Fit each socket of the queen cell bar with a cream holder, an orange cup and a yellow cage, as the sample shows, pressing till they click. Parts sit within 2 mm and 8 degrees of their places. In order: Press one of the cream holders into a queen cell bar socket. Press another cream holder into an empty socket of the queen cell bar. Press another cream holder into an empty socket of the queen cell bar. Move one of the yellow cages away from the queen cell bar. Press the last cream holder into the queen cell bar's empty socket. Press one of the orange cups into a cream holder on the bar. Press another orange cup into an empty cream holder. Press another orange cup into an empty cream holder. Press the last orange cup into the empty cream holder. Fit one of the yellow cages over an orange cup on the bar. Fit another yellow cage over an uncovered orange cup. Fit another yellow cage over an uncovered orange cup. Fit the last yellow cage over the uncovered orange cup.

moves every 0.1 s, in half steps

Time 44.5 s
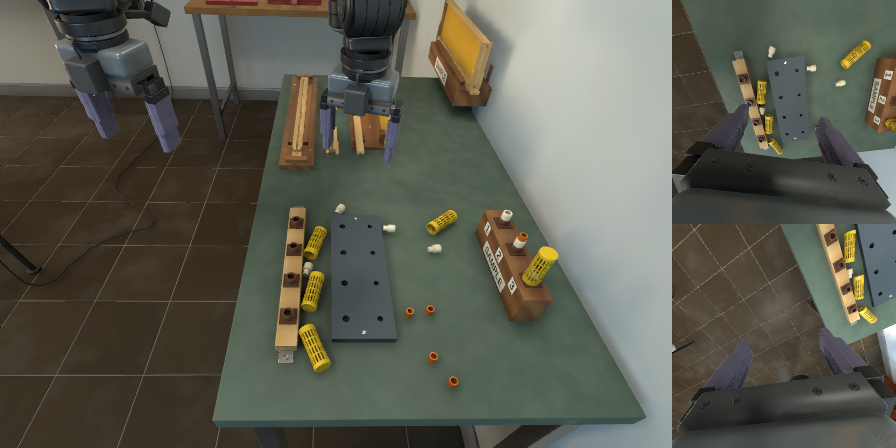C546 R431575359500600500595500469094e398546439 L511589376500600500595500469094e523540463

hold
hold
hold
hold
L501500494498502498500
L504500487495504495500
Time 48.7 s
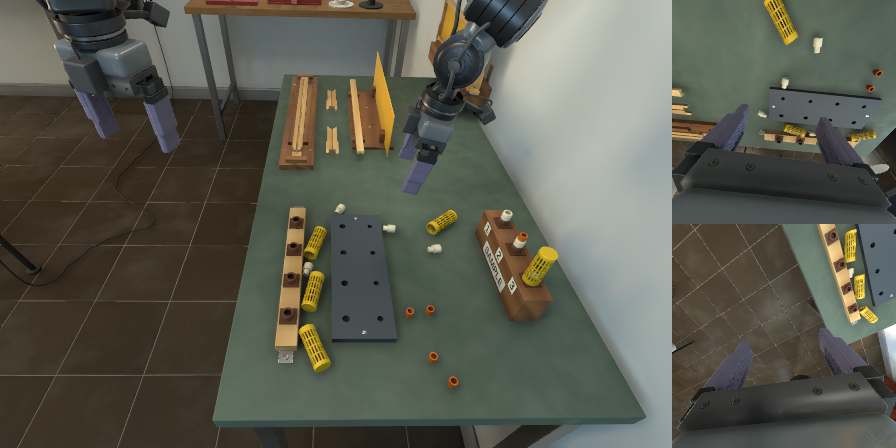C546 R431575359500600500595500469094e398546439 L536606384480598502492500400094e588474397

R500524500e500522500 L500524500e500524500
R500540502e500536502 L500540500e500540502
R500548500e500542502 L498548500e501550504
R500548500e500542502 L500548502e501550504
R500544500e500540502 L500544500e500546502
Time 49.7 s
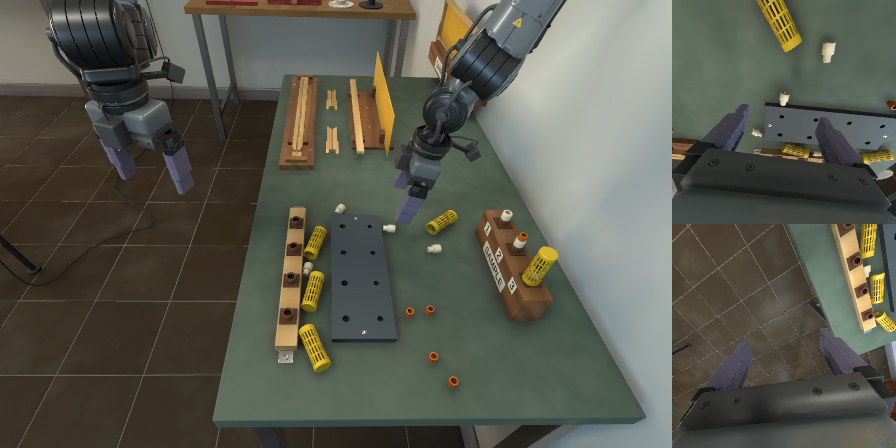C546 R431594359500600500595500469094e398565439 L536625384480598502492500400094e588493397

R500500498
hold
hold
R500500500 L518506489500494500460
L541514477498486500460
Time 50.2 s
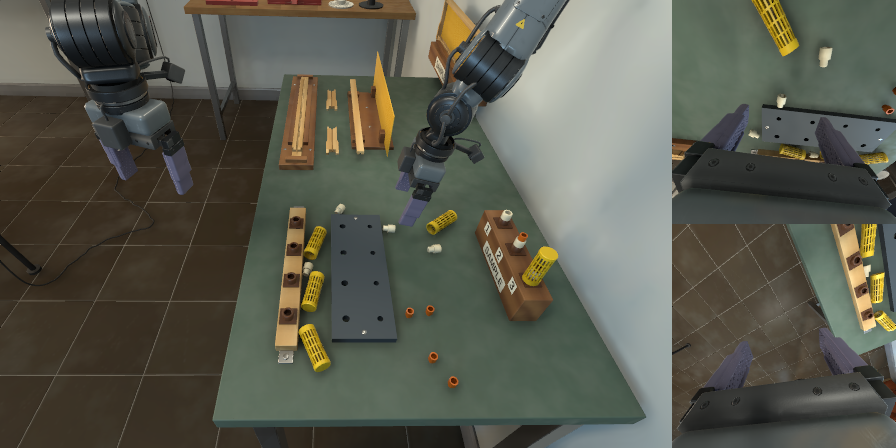C546 R431594359500600500595500469094e398565439 L538626382480598501496500400094e588492397

L563522464498478498460
L575528456500474500500
L570530457500476500460
L561532466500482500460
L541532477500488500500
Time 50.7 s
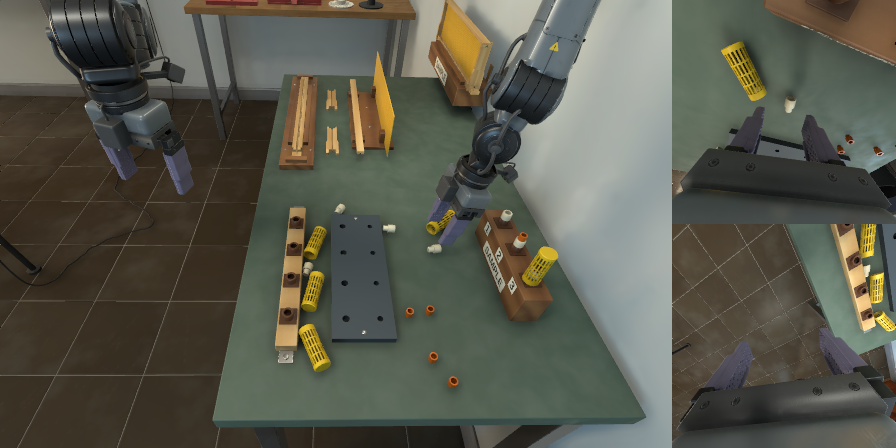C546 R431594359500600500595500469094e398565439 L556634372480598497516500401053e588496399

L523530486500494500500
L509518493
hold
hold
hold
hold
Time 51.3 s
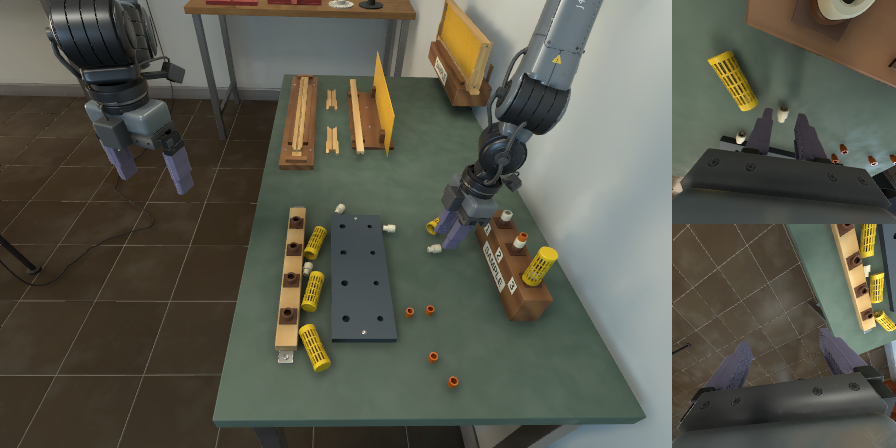C546 R431594359500600500595500469094e398565439 L558637371480598496518500402032e588500401

hold
L500512502
L497524504
L495532503
L498534500500500498467
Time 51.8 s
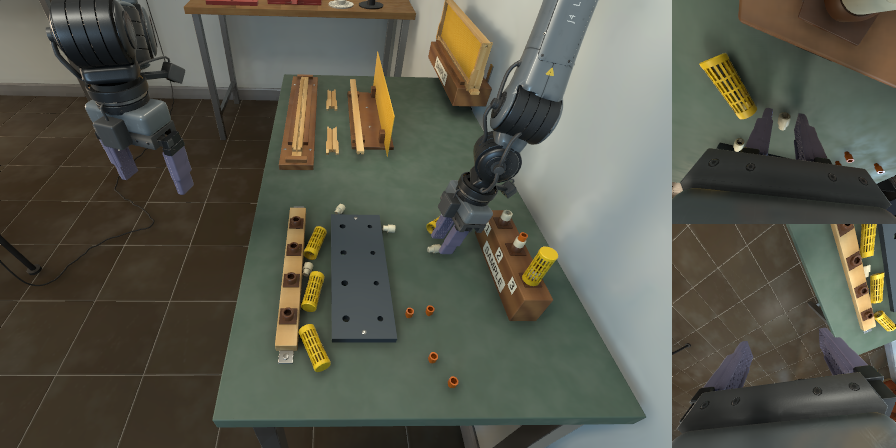C546 R431594359500600500595500469094e398565439 L558642371480598497518500402032e587505403

L500526500
L500516500
hold
hold
hold
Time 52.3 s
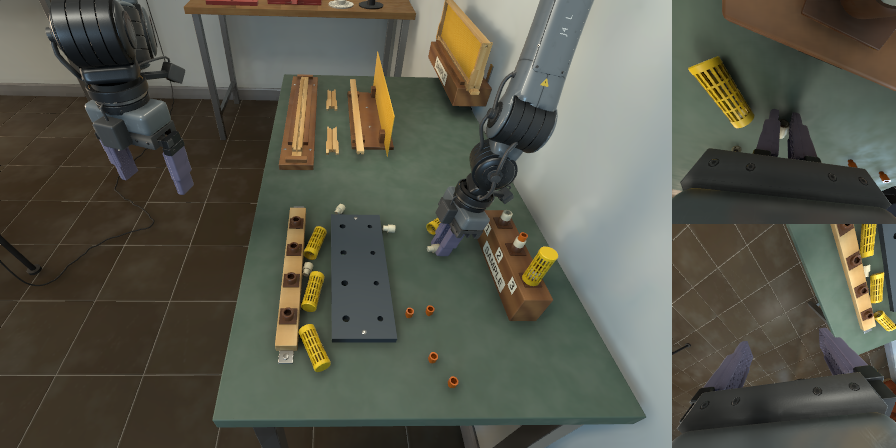C546 R431594359500600500595500469094e398565439 L558645371481598497517500402016e586510405

hold
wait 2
L498476500498504502500
L492452499495510503500
L476442496488528508500
L458444497481546515500
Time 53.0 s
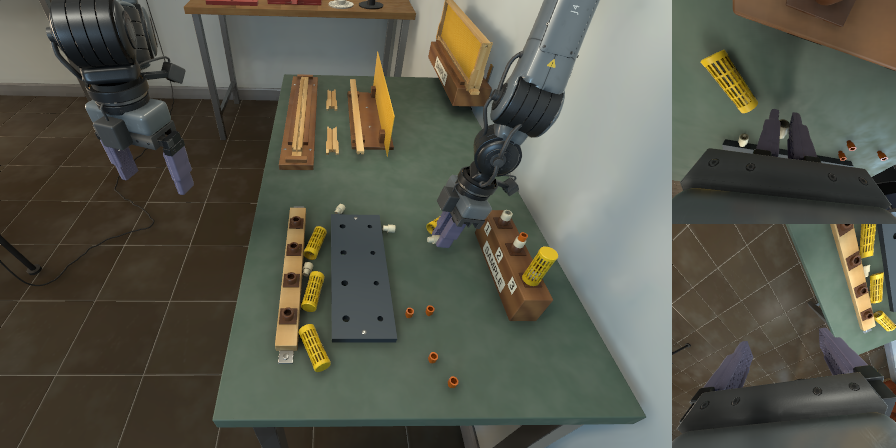C546 R431594359500600500595500469094e398565439 L557638371479598495511497401016e588500401

L448458497475556518500
L446472495470558519500
L446486497467556517500
L448494495465554514500
L446496495463554514500
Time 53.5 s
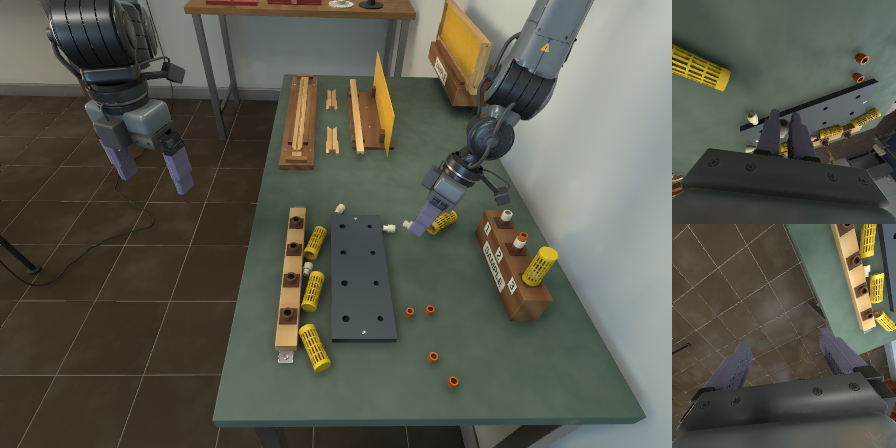C546 R431594359500600500595500469094e398565439 L541630370457589485458466416016e588496400

L446496495461554514500
L448498495458550511500
L448498495456548511500
L446496495454548510500
L446494495450546508500
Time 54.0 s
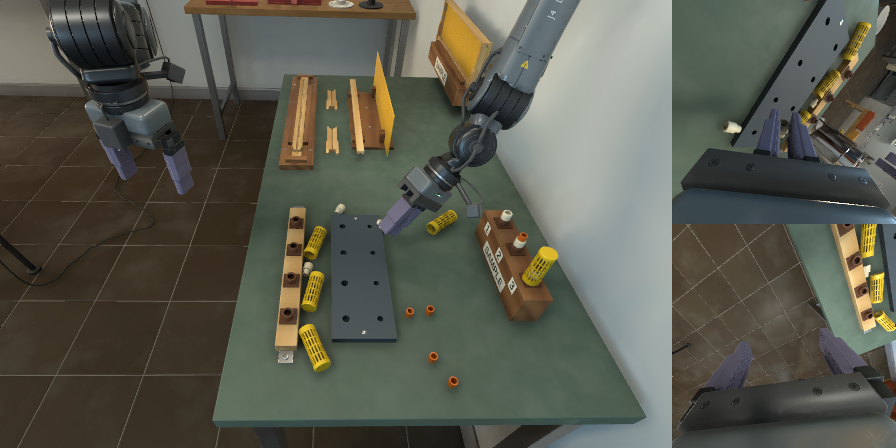C546 R431594359500600500595500469094e398565439 L526629368439575477433435465016e588505405

L446496497448544507500
L446498497448542505500
L446496495446538505500
L446496495444536505500
L446496495440534504500
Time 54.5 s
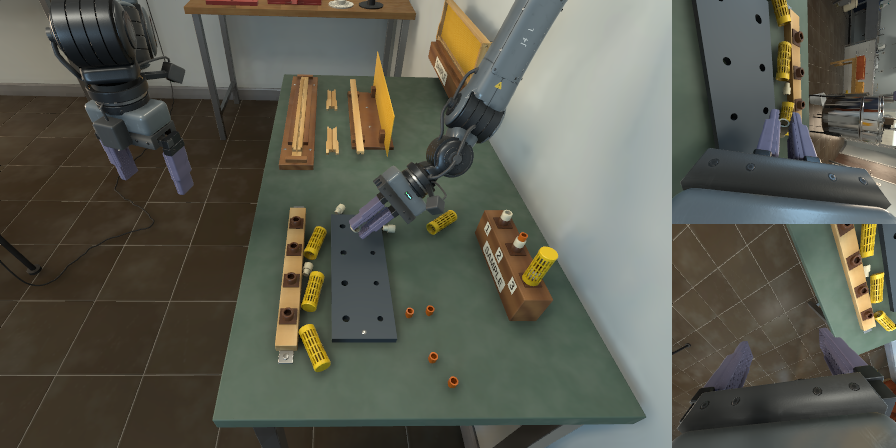C546 R431594359500600500595500469094e398565439 L512628367426559470434428522016e585516410

L444496496441532502500
L444496496439530502500
L444496494439526502500
L442498496439522502500
L442500496437520499500
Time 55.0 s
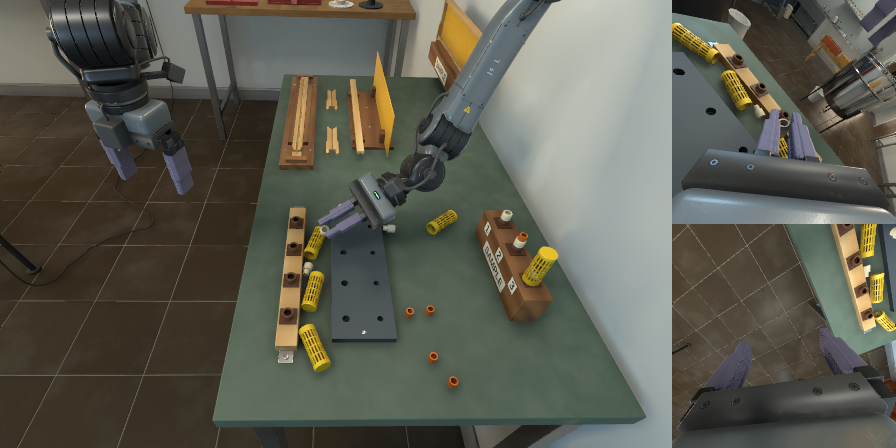C546 R431594359500600500595500469094e398565439 L495627366414535463451461578016e579530413

L444502494440516498500
L448504495447514499500
L456508497462510500500
L466508496476504500500
L482506499488502500500
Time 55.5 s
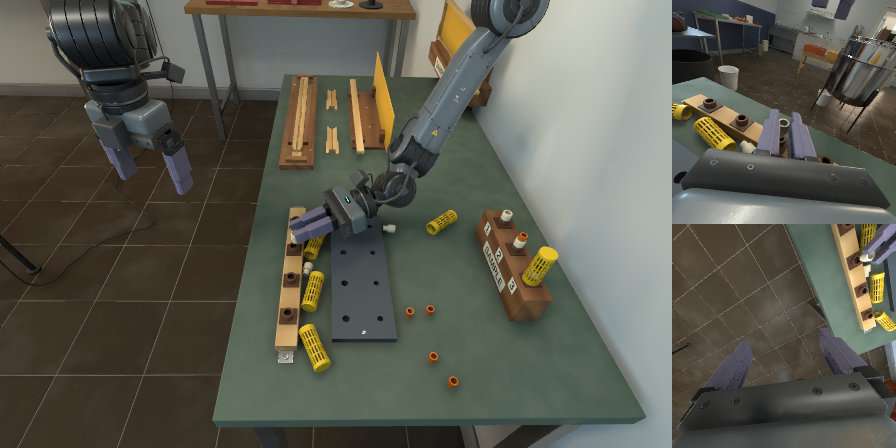C546 R431594359500600500595500469094e398565439 L481628365410519461460499592016e570542414

hold
hold
hold
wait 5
L502502500
L504504501
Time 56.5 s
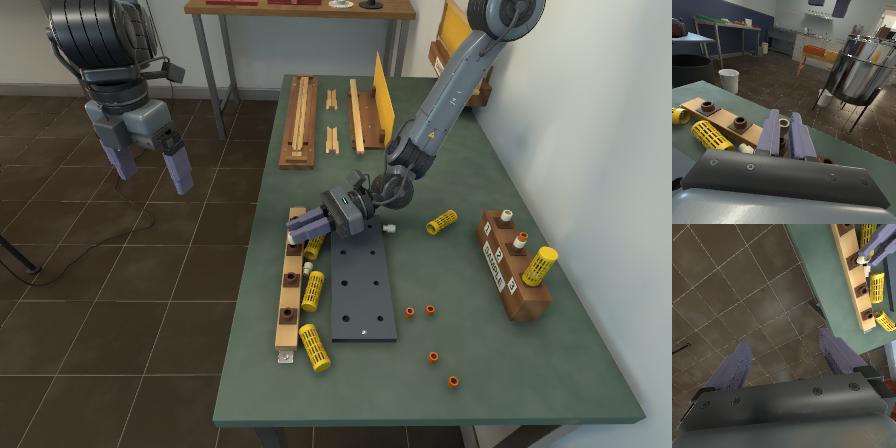C546 R431594359500600500595500469094e398565439 L481629365410519461461500592016e569542413

L502508502502500500500
L500512502
L498512500
L500512500
L502516502500500498500
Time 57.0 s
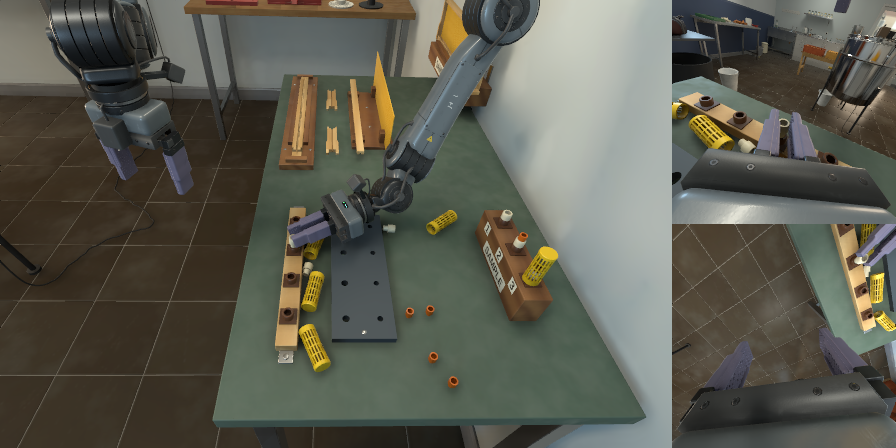C546 R431594359500600500595500469094e398565439 L481631365410519461461500592016e567544414

L505520507501500494500
L505524509
L506528511503500494500
hold
L506520511
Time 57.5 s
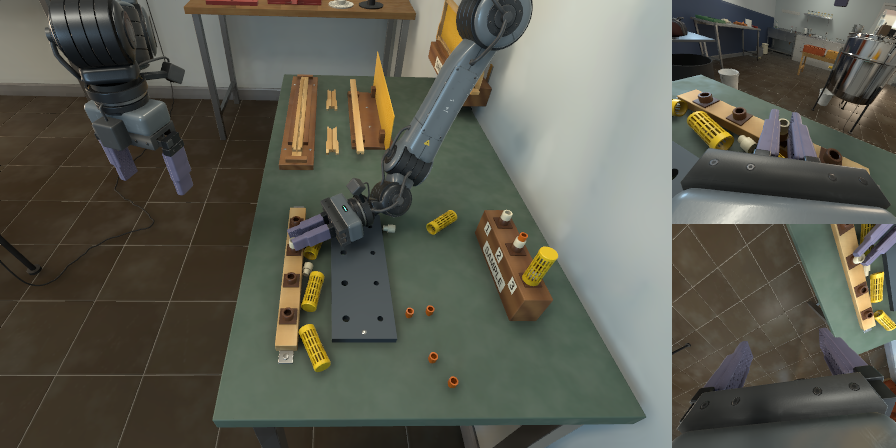C546 R431594359500600500595500469094e398565439 L481633365410518461461501592016e565546414

hold
L506520511505500493500
hold
L507518509
L505510507505500497500
L504502503502500498513
L502500502
hold
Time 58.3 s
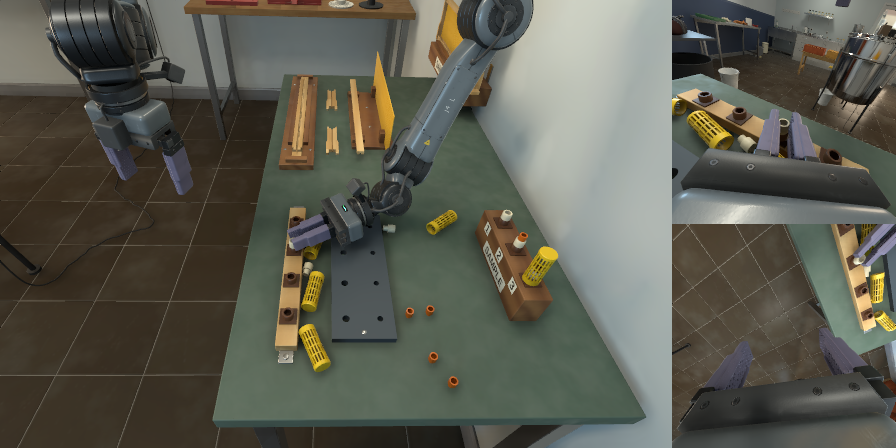C546 R431594359500600500595500469094e398565439 L481633365410519461460500592016e566546414

hold
hold
L502500500500500500500
L500498500
L500482500
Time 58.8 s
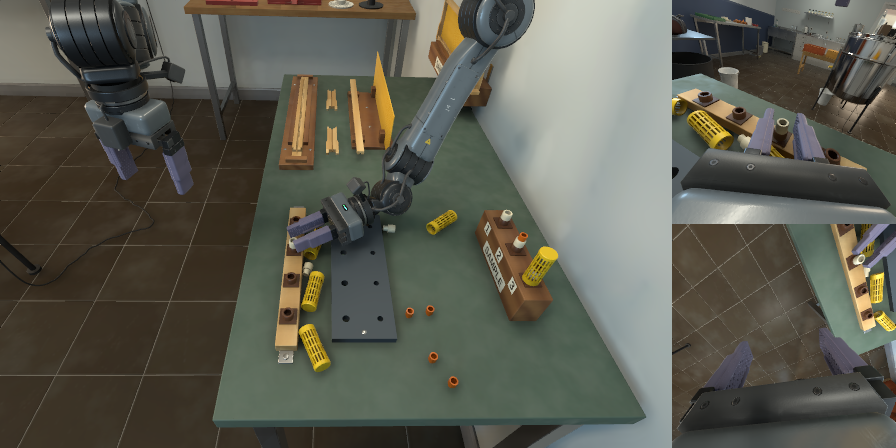C546 R431594359500600500595500469094e398565439 L481633365410519461460500592029e566545414

L502464500
L507450507503496496500
L511446516505492493503
L518456525510488490500
L523472532515482486500
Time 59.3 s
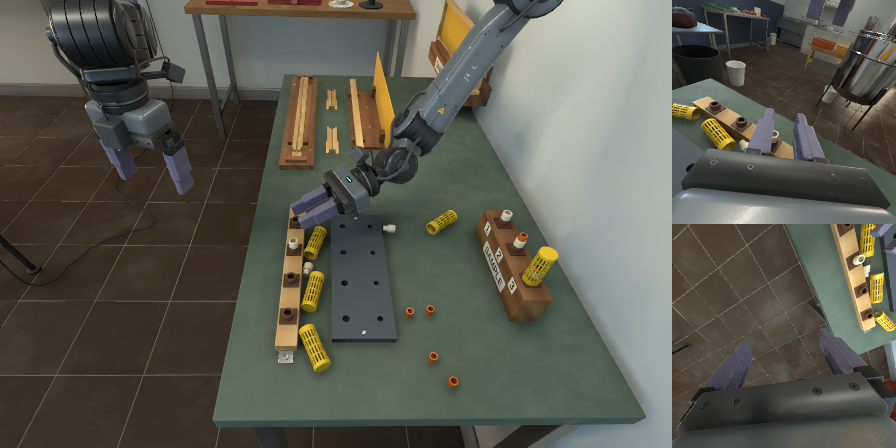C546 R431594359500600500595500469094e398565439 L484620369415528456454498589031e577534414

L533492546519474481500
L542506560522468475500
L549512571525462472500
L550514574525460470500
L547516569523462473500
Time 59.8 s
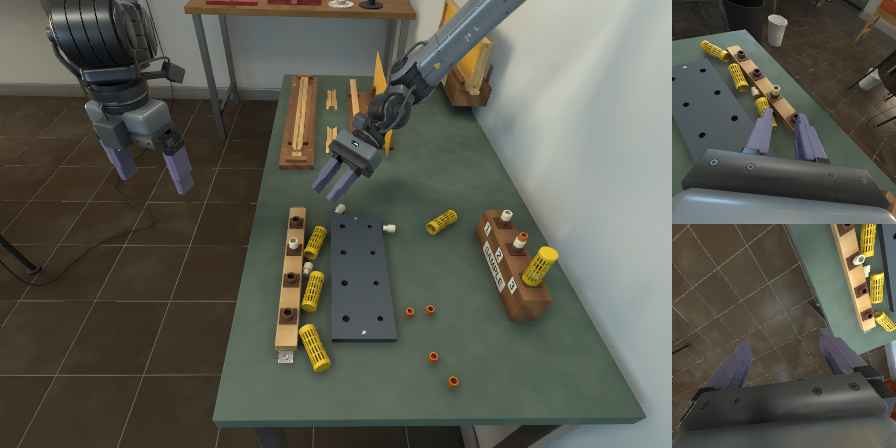C546 R431594359500600500595500469094e398565439 L497622387443558442426495567032e583524422

L542520560518466477500
L538538551513470482500
L531554544511476486500
L519552530506486491500
L511540516503494496500
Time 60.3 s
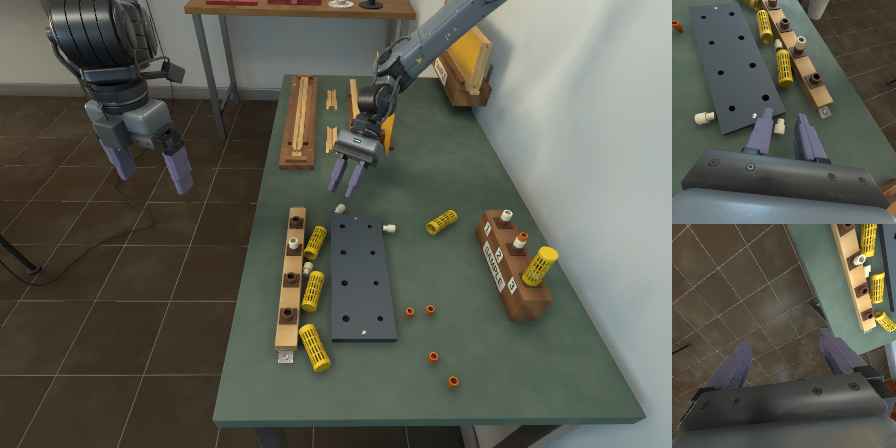C546 R431594359500600500595500469094e398565439 L505633399465570438413500549032e580529434

L505522505
hold
L500502500
hold
hold
L498508500
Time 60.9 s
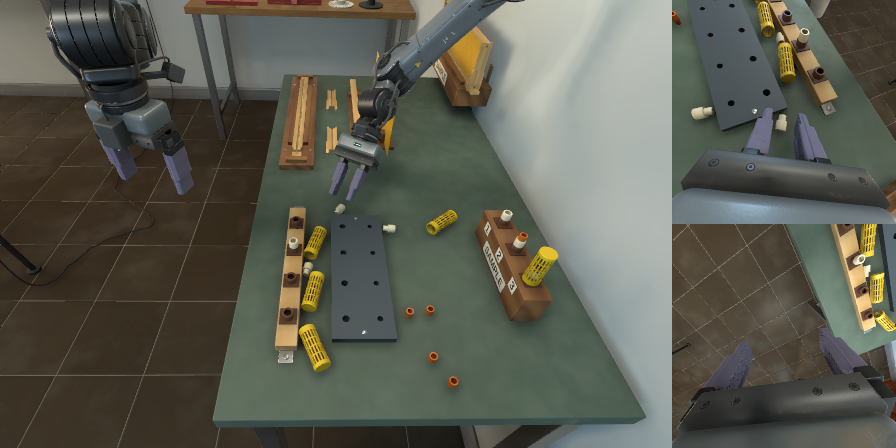C546 R431594359500600500595500469094e398565439 L506636399465571439413500549032e579531435

L498520500500502498500
L498530500
L500534500500500500468
L500526500
L500516500
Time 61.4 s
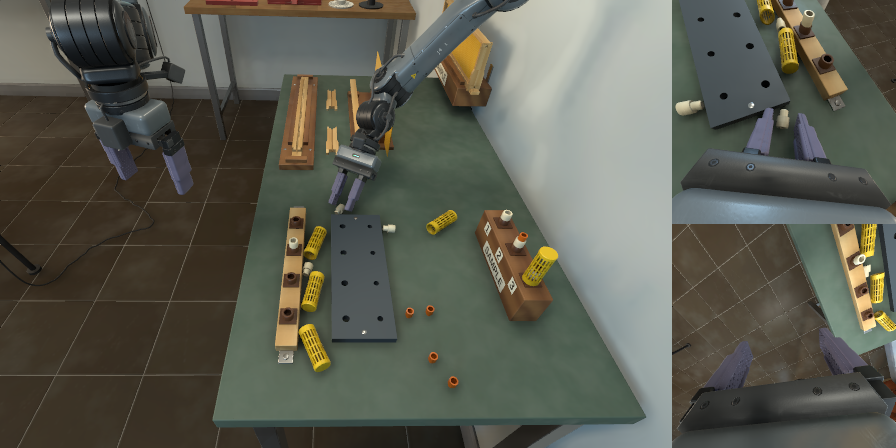C546 R431594359500600500595500469094e398565439 L505643399465571439413500549024e576535437

hold
hold
L502502500
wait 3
L500478500504498503500
L496456497509494508500
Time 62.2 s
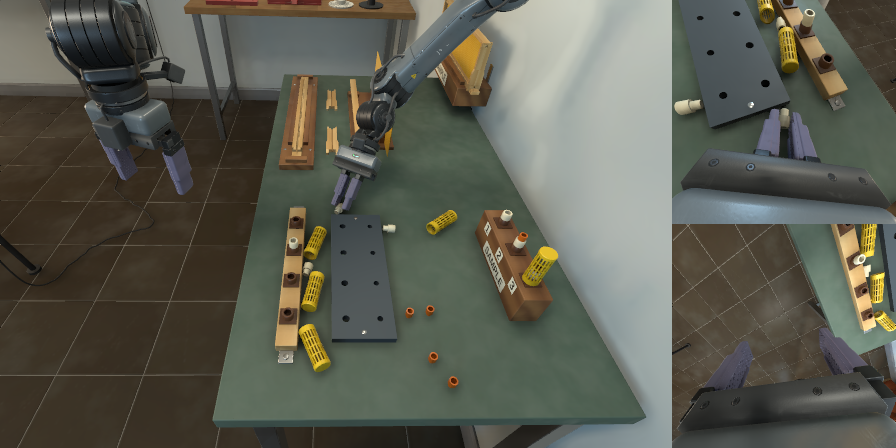C546 R431594359500600500595500469094e398565439 L505641399465571439413499549016e577534436

L490450490523488520500
L480456484539480533500
L476470484548476537500
L476486484551474535500
L474494483553472531500
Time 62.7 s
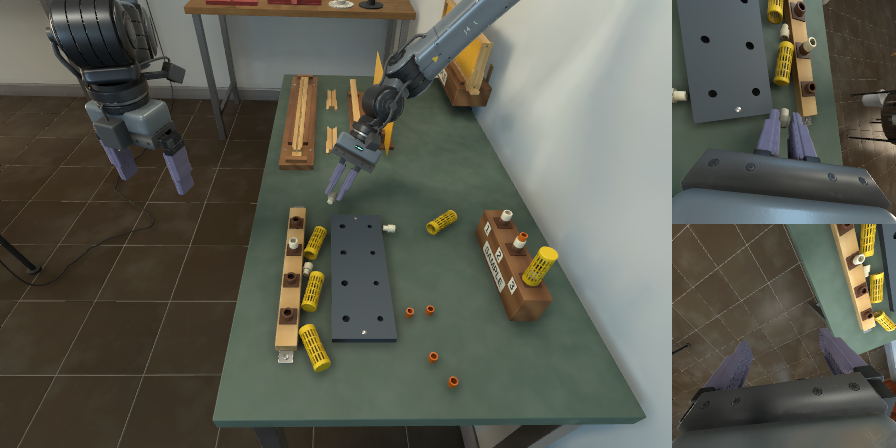C546 R431594359500600500595500469094e398565439 L500632396454579459411461524016e584522423

L476496486556470528500
L476496484557470524500
L476496484557470522500
L476496484560470518500
L476496484560470514500
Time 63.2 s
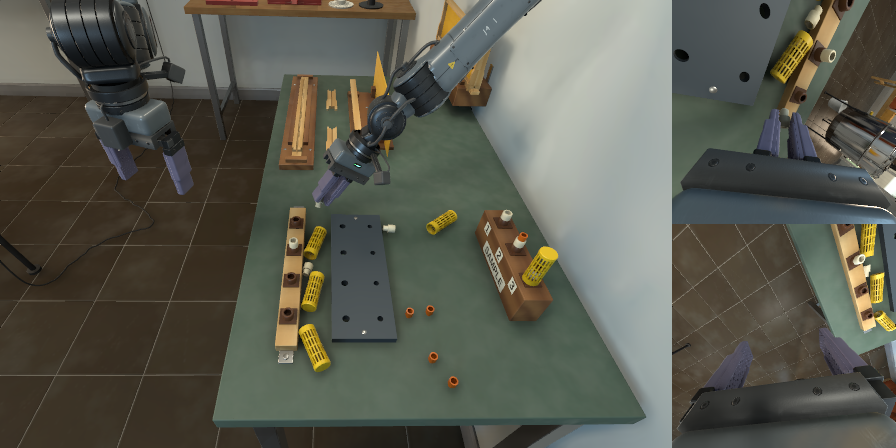C546 R431594359500600500595500469094e398565439 L494631391443582488423443471016e584519412

L476496484561470510500
L476496486562470507500
L474496483562472503500
L474498483563474499500
L476502484560476496500
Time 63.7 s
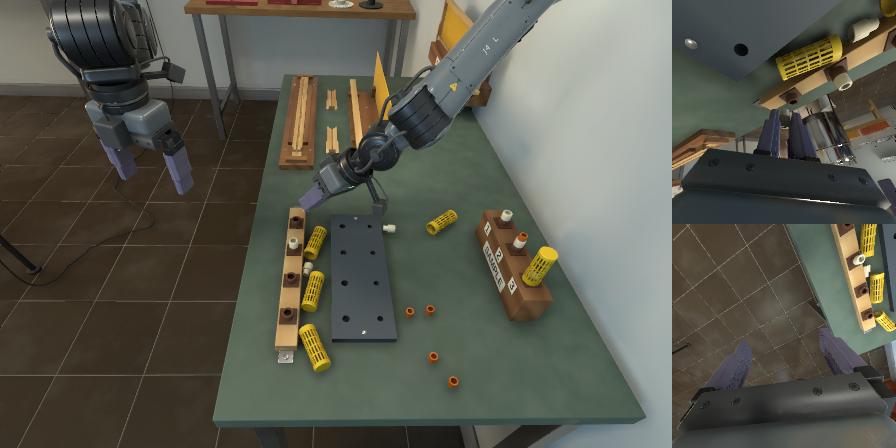C546 R431594359500600500595500469094e398565439 L487630387438577518441471425016e578528405

L478506486552478495500
L480508488539484495500
L485510491525492494500
L493506495513496496500
hold
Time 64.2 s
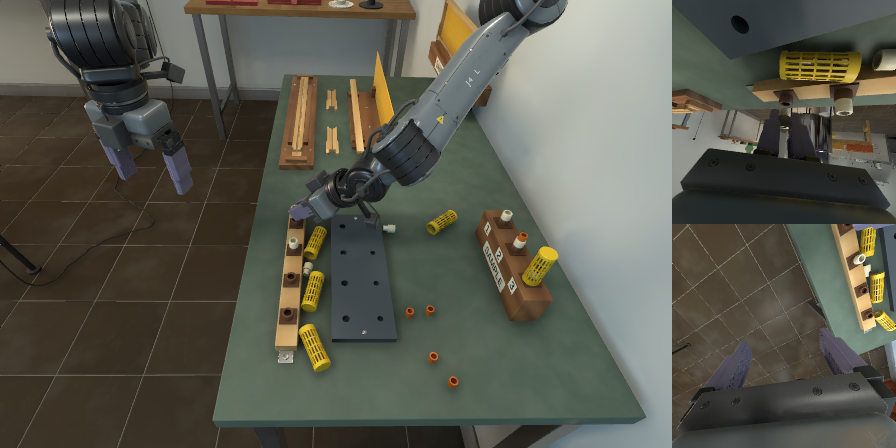C546 R431594359500600500595500469094e398565439 L482631383438571534451500413016e569537400

hold
hold
L500504500
L500506500
L500508500
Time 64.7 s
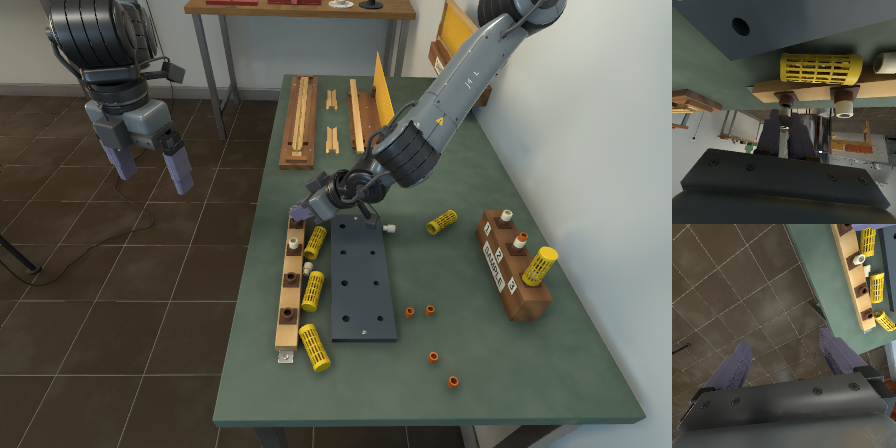C546 R431594359500600500595500469094e398565439 L482632383438571534451500413016e569538400

L500510500
L500512500
L500512500
L504516503498500500500
L503520505496500497500
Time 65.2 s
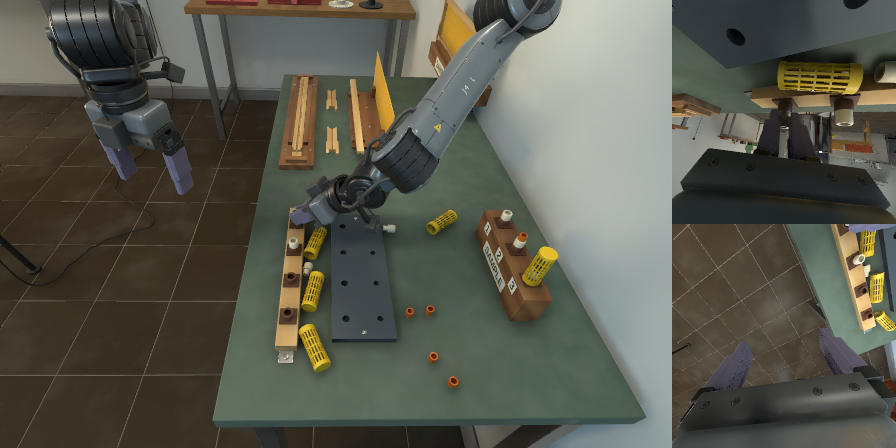C546 R431594359500600500595500469094e398565439 L482635383438570534451499413016e568539400

L505522507
L505526507499500494500
L505520507
hold
hold
L503512505499500496500
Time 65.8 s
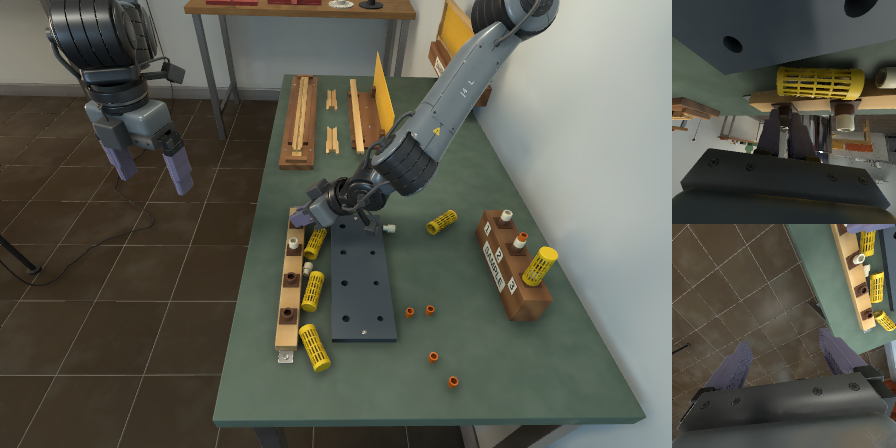C546 R431594359500600500595500469094e398565439 L482636383437570534451499413016e567540400

L502504500500500498513
hold
L500502500
hold
L500502500
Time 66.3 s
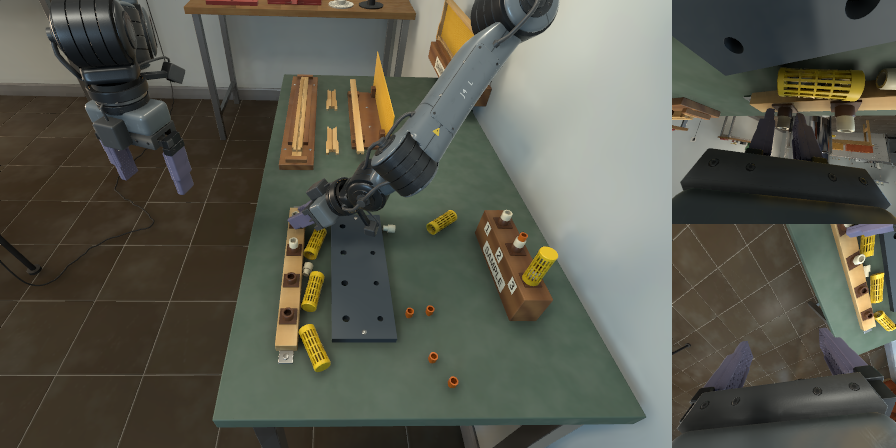C546 R431594359500600500595500469094e398565439 L482636384438570534451499413027e567540400

hold
L502496498
L506482499500498500500
L516468501498496502503
L542468501498490500500
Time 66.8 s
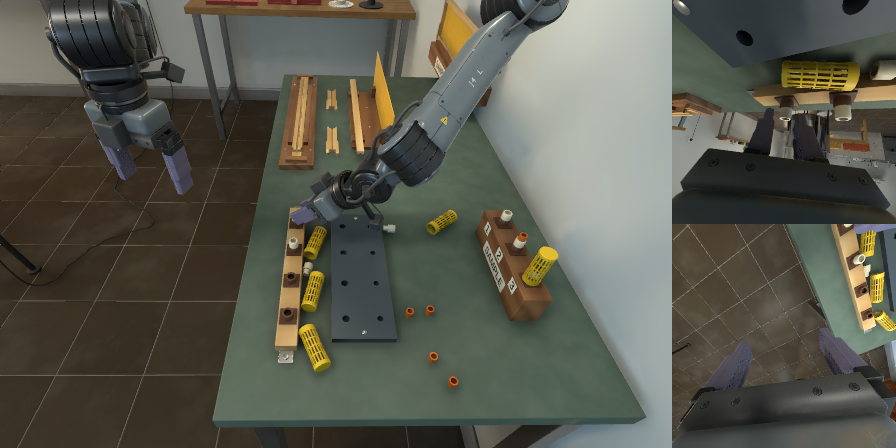C546 R431594359500600500595500469094e398565439 L484633383437571532453498412029e570537401

L571478502500482498500
L595490500500476500500
L609500500500472500500
L618506500502470500500
L618508500502472500500
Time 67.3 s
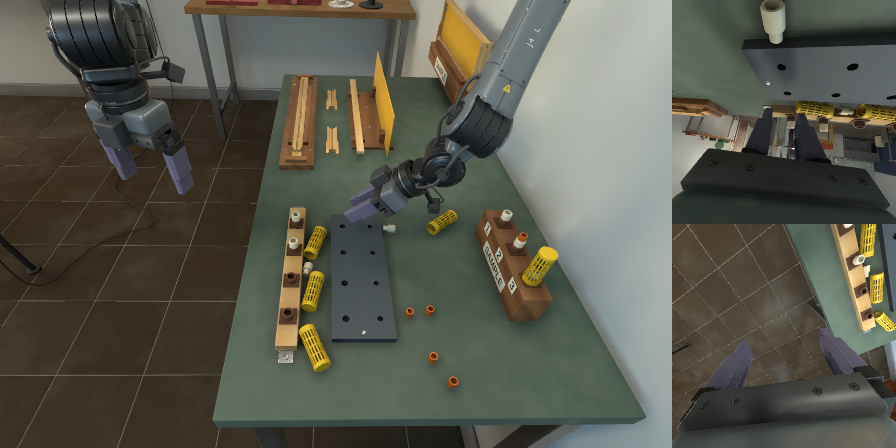C546 R431594359500600500595500469094e398565439 L514631384432571516477500403032e584519407

L608512500500476500500
L591518501500478502500
L565522501500486502500
L540522501500492500500
L516514499
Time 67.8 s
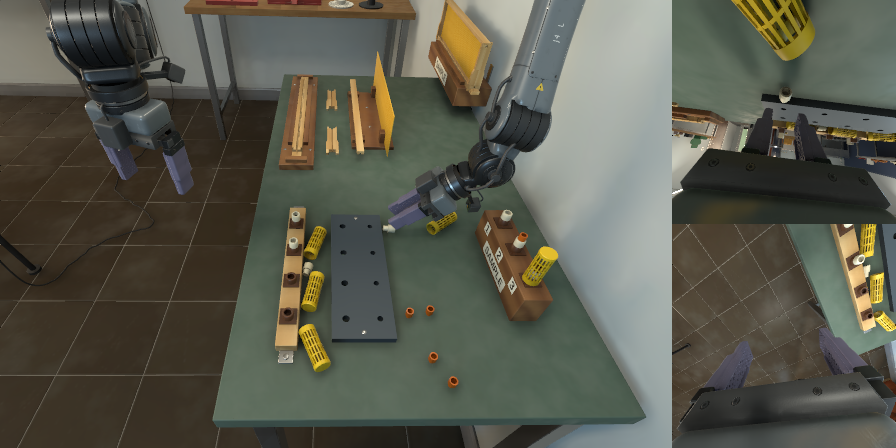C546 R431594359500600500595500469094e398565439 L533635384429571506491499400032e587514411

L504506501
hold
hold
L498508500500502500500
L498516500502502500500
L498528500502502500500
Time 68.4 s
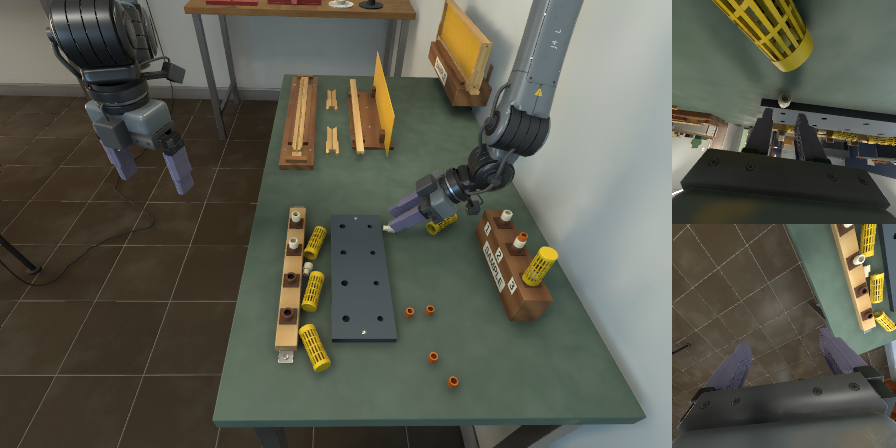C546 R431594359500600500595500469094e398565439 L533637384429571507490500400032e586516411

L498534500500502500468
L498526500
L500516502
hold
hold
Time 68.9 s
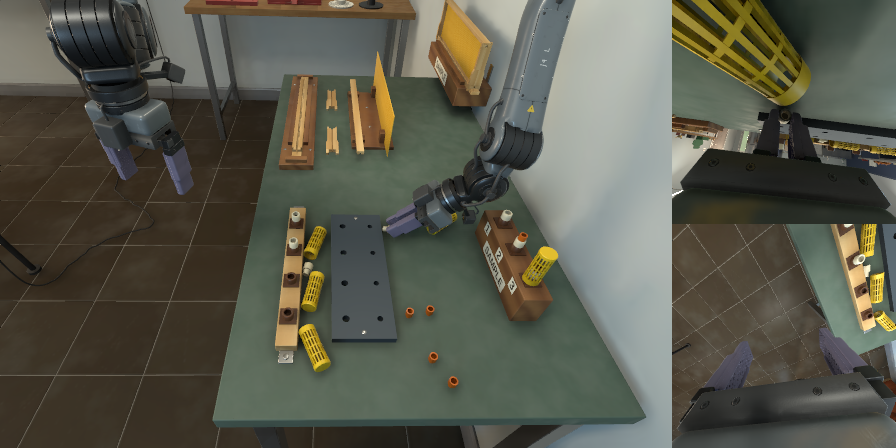C546 R431594359500600500595500469094e398565439 L533643384429570508489500401016e583522411

hold
hold
hold
L500482498498500500500
L497460493492504499500
L483448481476514498500
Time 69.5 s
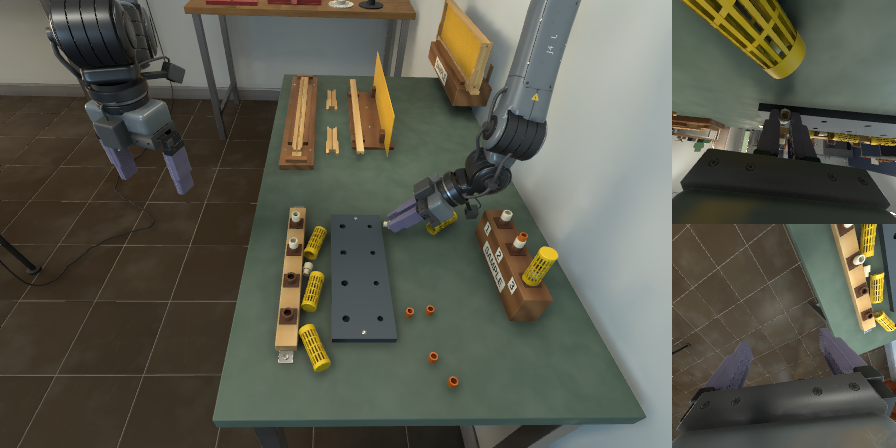C546 R431594359500600500595500469094e398565439 L532637383430572506486495401016e585518411

L469448466460524499500
L460460459450530497500
L459476454446532495500
L459490454447532491500
L457496454447532489500
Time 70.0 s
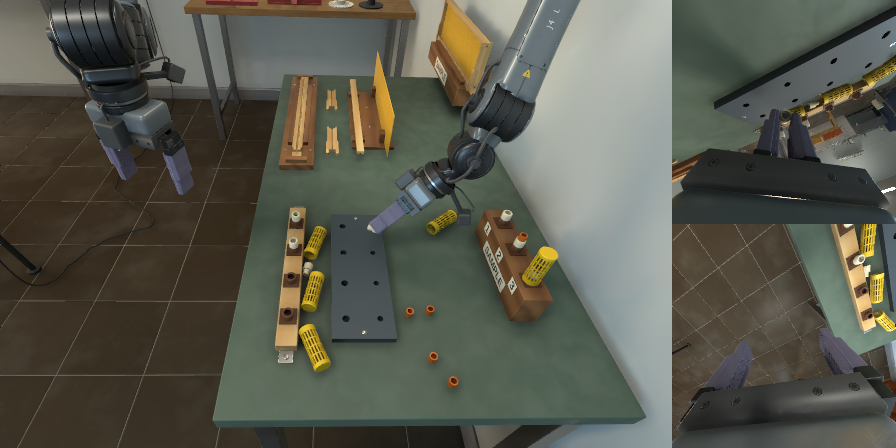C546 R431594359500600500595500469094e398565439 L521630371434575490457453423016e587509408

L457500454447532487500
L459500454448534485500
L457498454450534483500
L457498452450534481500
L457498452451534479500
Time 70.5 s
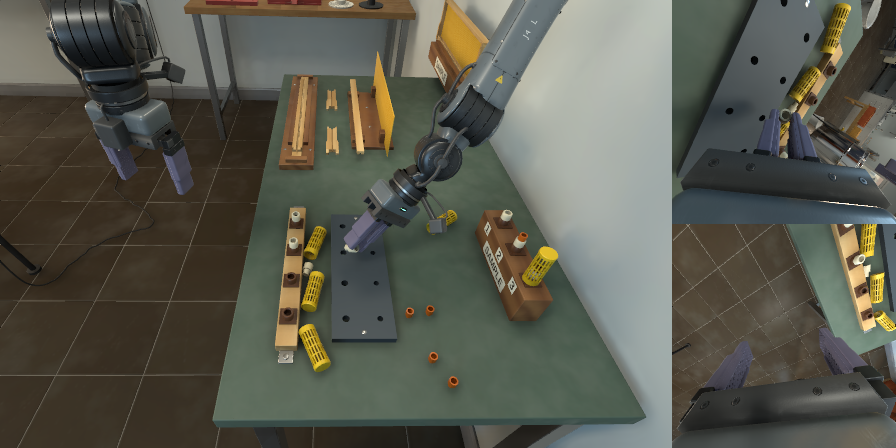C546 R431594359500600500595500469094e398565439 L509629357440576474430435471016e585516408

L459498454451534477500
L459498454451534475500
L457498452454534474500
L455498452454532472500
L456498450454532470500
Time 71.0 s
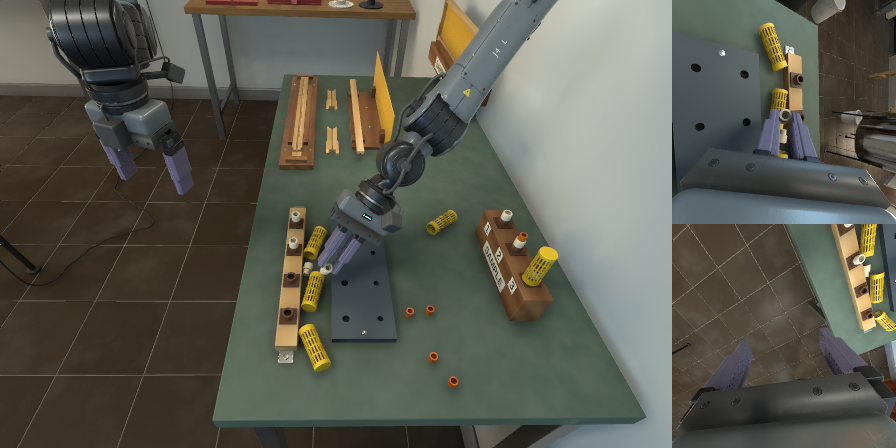C546 R431594359500600500595500469094e398565439 L497629344448574457414454523016e580526407

L455500452457534466500
L456502450459532467500
L458504450461530467500
L461508457467526470500
L467510466477518478500
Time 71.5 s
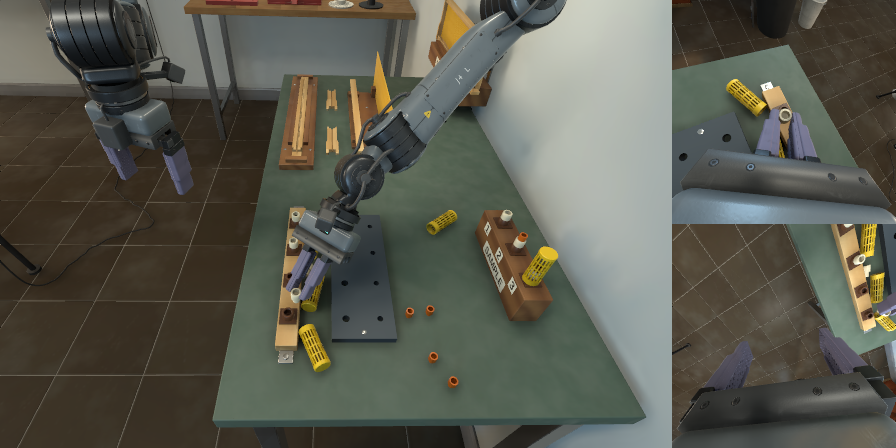C546 R431594359500600500595500469094e398565439 L486630331457571445418494557016e571537404

L476510474486510485500
L486506485
L497502495498502498500
hold
hold
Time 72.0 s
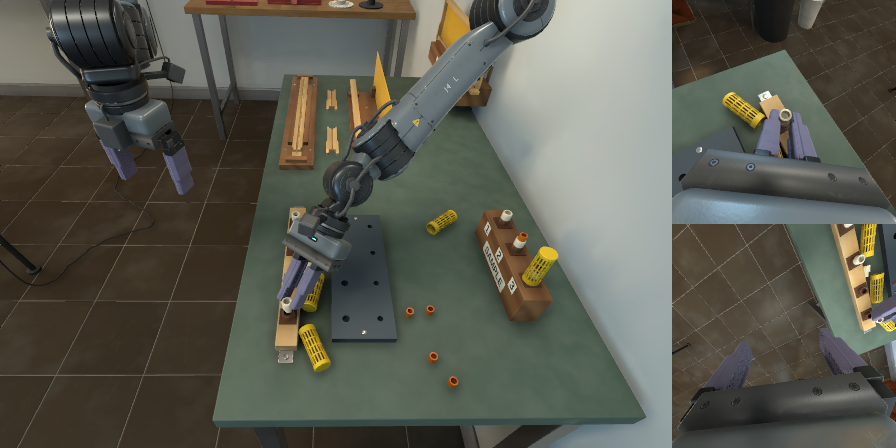C546 R431594359500600500595500469094e398565439 L483631328458571443420501560016e567541402

L498502502502500502500
L497506504
L500508502
L500510500
L500512500
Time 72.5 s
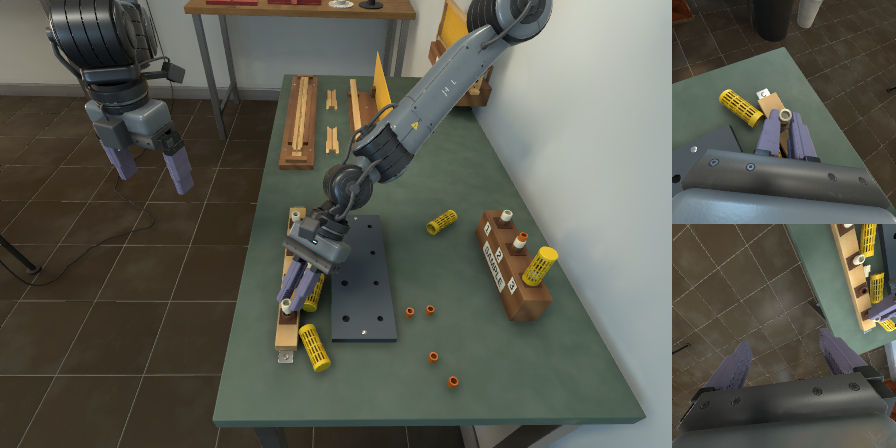C546 R431594359500600500595500469094e398565439 L483633329458571444420500560016e566542402

L500514500
L501518506502500500500
L502524511
L504530515505500497500
L503534517
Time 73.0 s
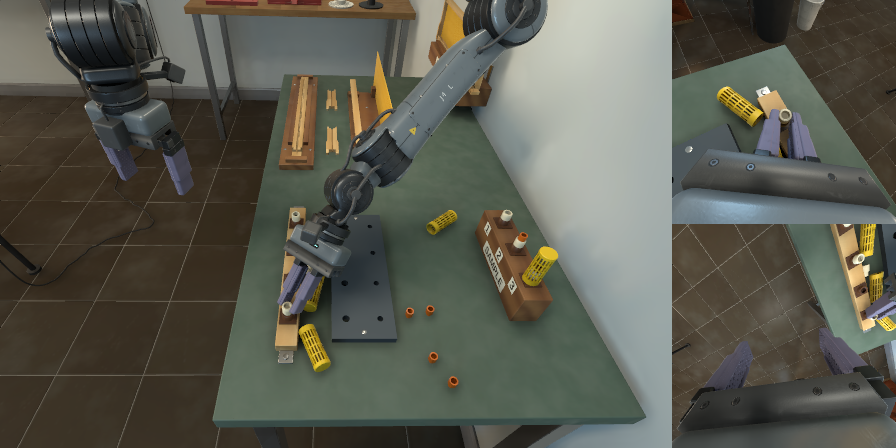C546 R431594359500600500595500469094e398565439 L483636329457570443420499559016e565543403

L503534517
hold
hold
L502514511505500497500
L499502504505500497513
L500500502504502499500
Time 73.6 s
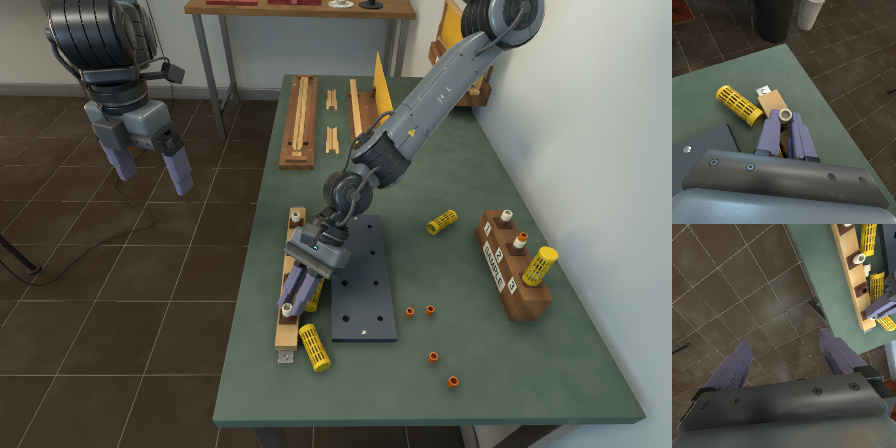C546 R431594359500600500595500469094e398565439 L483637328458570443419500559016e565544403

hold
hold
hold
hold
L500496500
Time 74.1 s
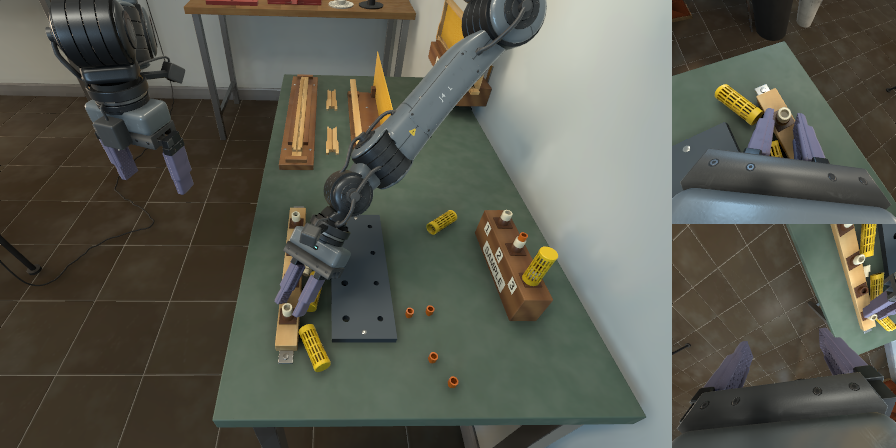C546 R431594359500600500595500469094e398565439 L483637329457571444420499560029e565543403

L500476500498500500500
L502454500498502498540
L507440505501512484540
L510438512505524470538
L514460515509534461500
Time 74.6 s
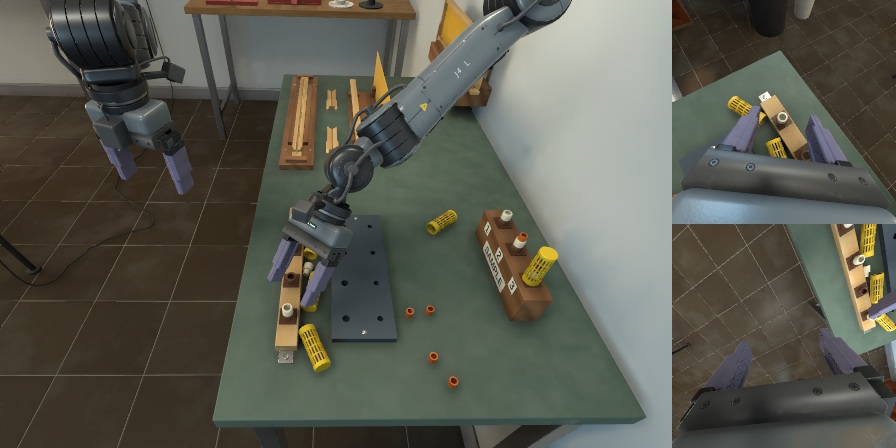C546 R431594359500600500595500469094e398565439 L484624330461576448426508567072e571534399

L515490517509540457500
L515504519511544457500
L515506521515546458500
L517508519519546461500
L517508521520548465500
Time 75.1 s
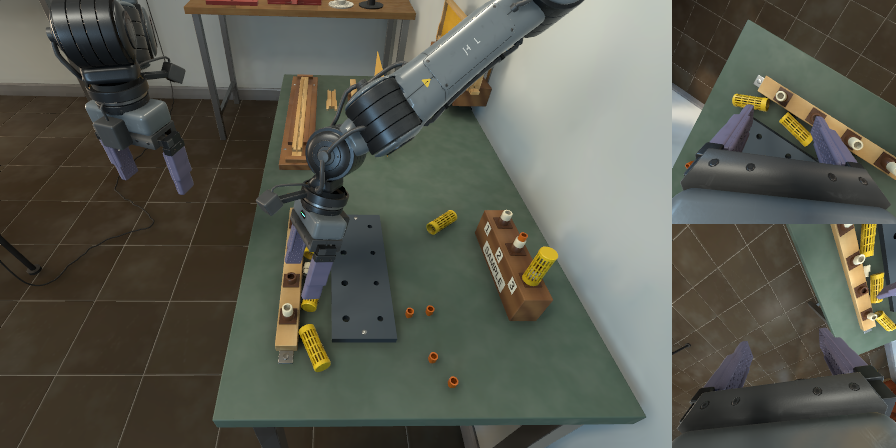C546 R431594359500600500595500469094e398565439 L489624335478593472466520592081e568531388

L517508521522550467500
L517512521523550470500
L515528519523546473500
L513542518520538479500
L509546516515524486500
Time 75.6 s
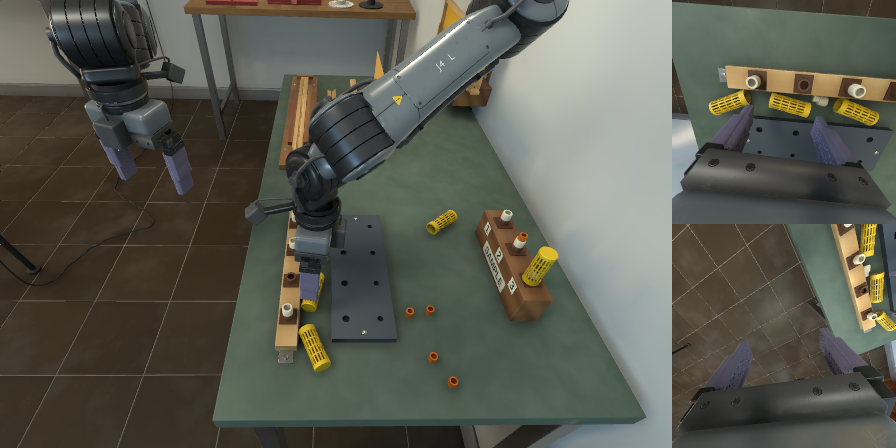C546 R431594359500600500595500469094e398565439 L493630341496600496513504599081e556535377

L507540509507512493500
L504522503502506498500
hold
L500502500
hold
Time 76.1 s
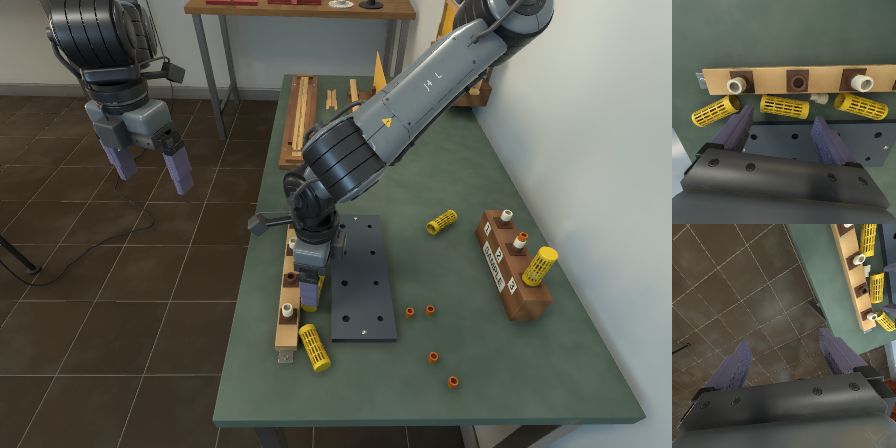C546 R431594359500600500595500469094e398565439 L494635342499600500519500598081e553537377

hold
L500508500500498498500
L500516500500496498500
L498526500
L500532500e486518508
